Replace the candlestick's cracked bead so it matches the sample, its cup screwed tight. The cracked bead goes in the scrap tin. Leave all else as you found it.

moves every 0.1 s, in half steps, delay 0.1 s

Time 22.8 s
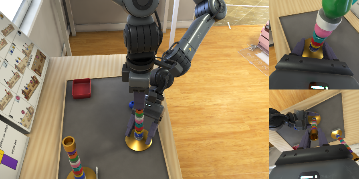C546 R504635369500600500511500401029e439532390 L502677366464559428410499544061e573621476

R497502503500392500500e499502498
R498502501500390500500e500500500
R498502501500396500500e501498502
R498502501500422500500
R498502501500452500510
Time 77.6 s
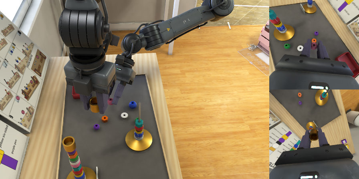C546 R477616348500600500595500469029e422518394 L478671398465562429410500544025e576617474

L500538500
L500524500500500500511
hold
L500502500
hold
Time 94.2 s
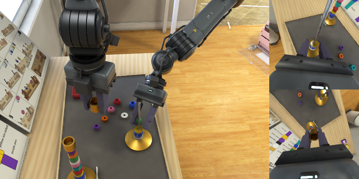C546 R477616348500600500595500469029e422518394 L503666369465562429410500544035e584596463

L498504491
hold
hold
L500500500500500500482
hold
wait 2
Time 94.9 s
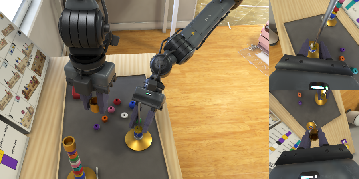C546 R477616348500600500595500469029e422518394 L502666368465562429410500544028e583596462

hold
hold
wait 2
L500488500
L500472500
L500448500
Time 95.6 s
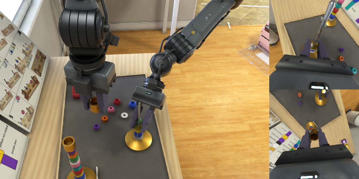C546 R477616348500600500595500469029e422518394 L502663368465561429410500544026e584595462

L500426500
L500410500e518450493
L500402497e515444490
L500400497
L500402500
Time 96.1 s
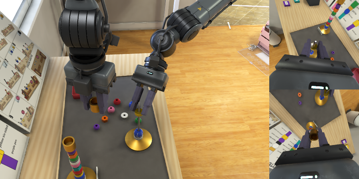C546 R477616348500600500595500469029e422518394 L502639367465561429410500544026e588582460

L498416504
L498436510
L490466529
L484496550
L478520568
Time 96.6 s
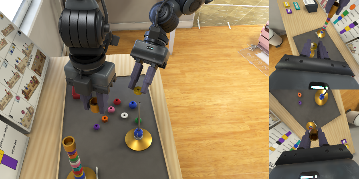C546 R477616348500600500595500469029e422518394 L500625374465561429410500544026e591575461

L476540577
L475556579e508534522
L476564575
L479568572
L478570573
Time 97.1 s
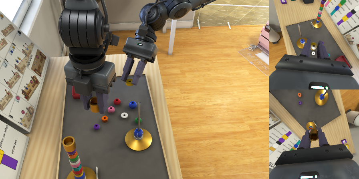C546 R477616348500600500595500469029e422518394 L494640395465562429410500544026e593586468

L478568573
L478568570
L480572566e491548523
L483576561
L488582544
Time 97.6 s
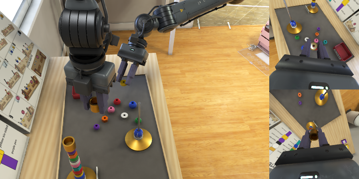C546 R477616348500600500595500469029e422518394 L489660414465562429410500544026e591600475

L492586528
L496576511
L498558504
L500538500
L500522500500500500510
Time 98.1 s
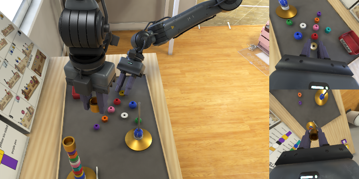C546 R477616348500600500595500469029e422518394 L487678418465561429410500544026e586610478

hold
hold
hold
hold
hold
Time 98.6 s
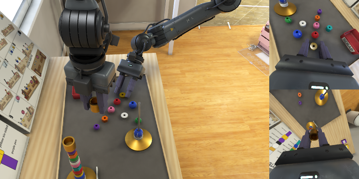C546 R477616348500600500595500469029e422518394 L487679418465562429410500544036e585610478

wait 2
L502488499
L500474497
L502454493
L506444485
L519456461
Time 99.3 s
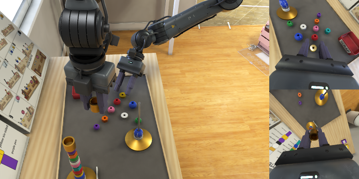C546 R477616348500600500595500469029e422518394 L488672417465561429410500544036e588606477

L528476437500500500503e516460482
L536492418
L541498409500500500505
L544502406
L542502407
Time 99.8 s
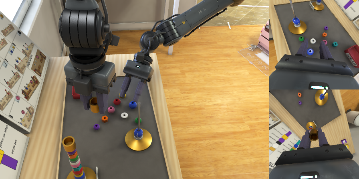C546 R477616348500600500595500469029e422518394 L497667397466561429410500544041e590598472

L539502413
L534500422
L526500444
L516500466500500500503
hold
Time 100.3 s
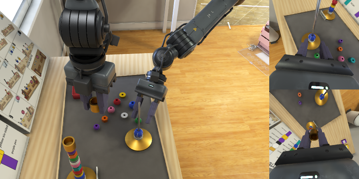C546 R477616348500600500595500469029e422518394 L506668376465561429410500544041e588595467

L502500496
hold
hold
hold
L496502495
L493506485500500500496
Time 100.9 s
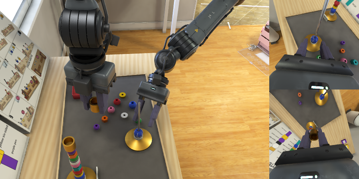C546 R477616348500600500595500469029e422518394 L506668375465561429410500544044e587595466

L487512472
L485516466500500500495
L485514473
L490508482e483498483
L496504493
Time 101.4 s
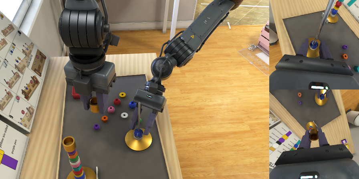C546 R477616348500600500595500469029e422518394 L503671368465561429410500544039e582597461

hold
L500502500
L500500500500500500482
hold
hold
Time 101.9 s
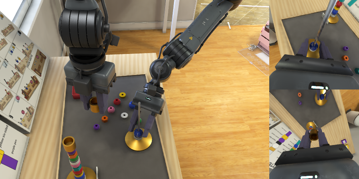C546 R477616348500600500595500469029e422518394 L502672368465561429410500544039e581597461

hold
hold
hold
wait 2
L500488500
L500470500
